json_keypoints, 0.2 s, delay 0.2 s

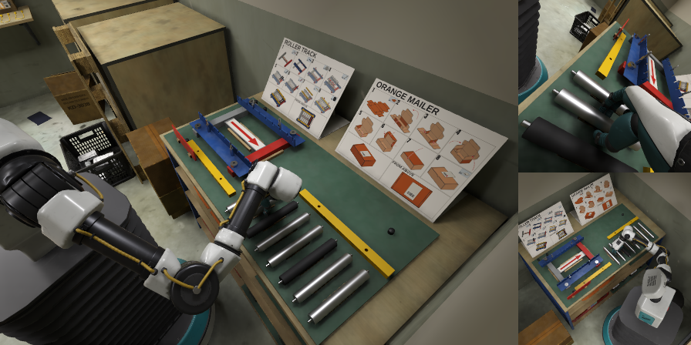R 433 -381 28, 0 0 -100, 34 94 0, 31, tips 15 24 124, 24 70 125, 6 69 125, -10 41 66, -22 39 59. Base. Camera 24 -721 757, 53 44 -73, 58 -81 -6
{"arm": {"points": [433.2, -380.4, 148.1, 424.9, -404.9, 28.2, 441.9, -357.1, 28.0], "thumb": [15.2, 23.7, 124.0], "index": [23.7, 69.6, 125.2], "middle": [6.2, 69.2, 125.0], "ring": [-9.9, 40.6, 65.8], "little": [-21.7, 39.4, 59.2]}, "base": [0.0, 0.0, 0.000]}

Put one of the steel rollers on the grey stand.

{"arm": {"points": [433.7, -380.1, 145.6, 426.4, -402.3, 25.7, 441.7, -359.5, 25.5], "thumb": [15.3, 28.6, 123.9], "index": [23.7, 69.1, 125.3], "middle": [6.2, 69.6, 125.0], "ring": [-9.9, 40.6, 65.2], "little": [-21.2, 39.5, 58.4]}}
